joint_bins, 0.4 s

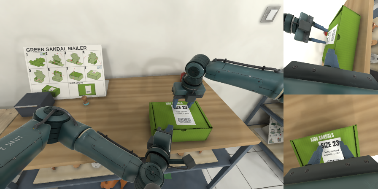R joints 89 33 -92 88 80 -80 50, 551 -140 109, 20 2 -98, 11 -99 0, 56. L joints 68 12 -111 117 161 88 -163, 426 -77 99, 91 -36 -21, -23 -2 -97, 0. Torso joints 355. Base. Head 4 38. Camera 116 6 496, 79 6 -61, 7 -100 0

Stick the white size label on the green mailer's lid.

136 166 139 141 138 115 101 162 141 155 134 161 135 129 122 112 128 128 128 128 128 128
